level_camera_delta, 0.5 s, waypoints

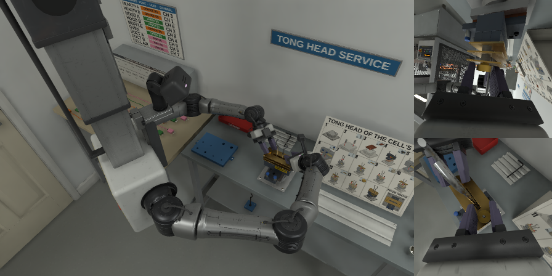R 275 1046 802, -34 61 71, 90 0 44, 27. L 193 1047 857, 34 62 -71, 90 0 44, 31. Base. Camera 1215, -6 74 67, 100 8 0

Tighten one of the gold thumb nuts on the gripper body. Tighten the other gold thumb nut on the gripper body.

R504492491500501500509 L495492509500501500505 B500500500
